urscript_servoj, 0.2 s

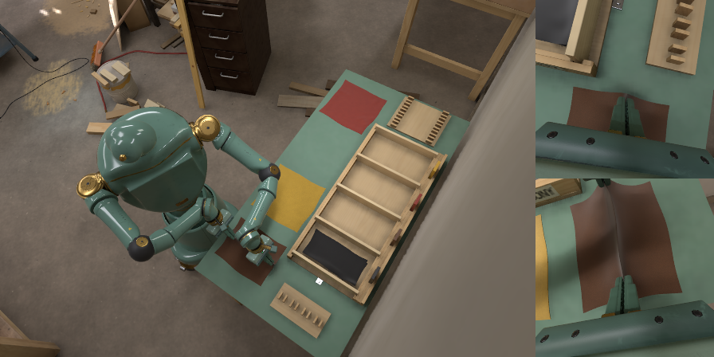R joints 99 -7 -114 104 75 -83 125, 406 115 850, 45 19 -87, 39 -92 0, 2. L joints 63 30 -61 93 73 -114 111, 590 193 850, 38 16 -91, 39 -92 1, 2. Torso joints 285. Base. Camera 1008 97 2396, -43 17 -89, 52 85 -9
servoj([1.7309, -0.1164, -1.9931, 1.8228, 1.3173, -1.4421, 2.1897]) # right
rq_move(250) # right
servoj([1.1049, 0.5159, -1.0610, 1.6286, 1.2708, -1.9828, 1.9371]) # left
rq_move(250) # left
set_torso([0.285])
set_base([0.000, 0.000, 0.0000])

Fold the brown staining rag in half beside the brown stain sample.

servoj([1.7687, -0.1111, -1.9641, 1.8441, 1.3662, -1.4597, 2.1876]) # right
rq_move(248) # right
servoj([1.1307, 0.5208, -1.0494, 1.6507, 1.3254, -2.0391, 1.9668]) # left
rq_move(255) # left
set_base([0.000, 0.000, -0.0001])
